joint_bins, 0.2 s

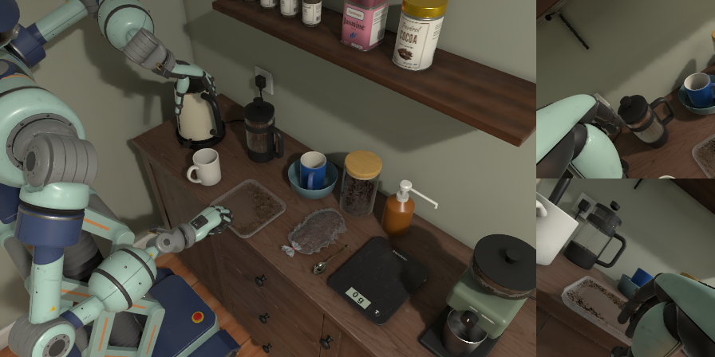R joints -39 16 -7 126 -37 -20 50, 364 -232 11, 55 1 -83, 83 -2 55, 22, tips 15 30 124, 24 73 125, 6 62 125, -10 40 66. L joints 104 10 -91 115 66 -95 104, 448 -66 315, 0 0 -100, -100 0 0, 96, tips 15 12 123, 21 -106 124, 4 -106 125, -13 -107 122. Torso joints 460. Camera -35 -908 950, 46 54 -70, 73 -68 -4

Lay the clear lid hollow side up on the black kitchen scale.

121 125 131 130 125 133 128 56 128 129 128 128 128 128 128 129 128 128 128 128 128 128 128 128 128 128 128 255 128 128 128 128 128 128 128 128 128 128 128 128 128
